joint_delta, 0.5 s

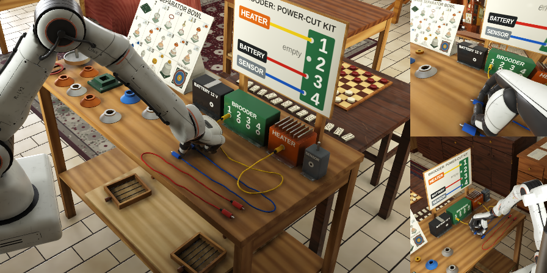R joints 3 31 113 67 43 -100, 613 146 0, -17 37 -91, 89 45 1, 0, tips 25 54 153, 26 80 155, 9 63 89, -14 59 80, -31 59 73. Torso joints 506. Base. Camera 235 -1037 951, 27 76 -59, 94 -34 0

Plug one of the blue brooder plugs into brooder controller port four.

R495458465341510731500t501510495i502491495m500501498r500502498l500501498 B500500500
